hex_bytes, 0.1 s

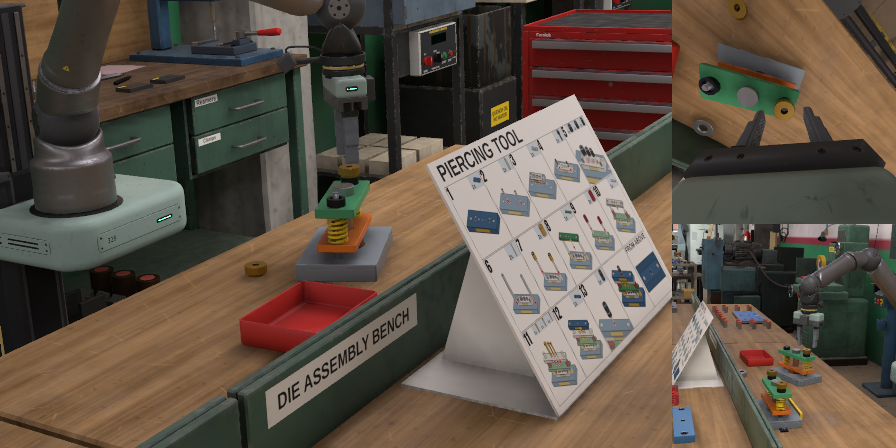R -3 393 1696, 0 100 0, -20 0 98, 55. Base. Camera 552, -2 29 96, 100 5 0

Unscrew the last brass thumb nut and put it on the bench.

7F78028548008008008DF800800800
